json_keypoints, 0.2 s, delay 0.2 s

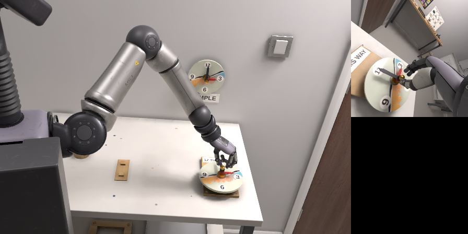R 168 -594 99, 0 0 -100, -50 -86 0, 17, tips 12 24 105, 20 54 105, 6 54 105, -9 34 55. Base. Camera -627 -185 830, 81 -23 -54, -24 -97 6
{"arm": {"points": [167.7, -593.4, 218.5, 176.9, -578.1, 98.4, 158.5, -609.8, 98.6], "thumb": [12.5, 24.4, 104.8], "index": [19.7, 53.9, 105.0], "middle": [5.6, 53.6, 105.2], "ring": [-8.6, 34.0, 55.1]}, "base": [0.0, 0.0, 0.000]}

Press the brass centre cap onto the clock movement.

{"arm": {"points": [168.5, -593.0, 220.4, 175.4, -581.4, 100.4, 161.4, -605.6, 100.5], "thumb": [13.5, 31.4, 104.8], "index": [17.7, 47.9, 105.0], "middle": [3.6, 47.6, 105.2], "ring": [-8.6, 34.0, 55.2]}}
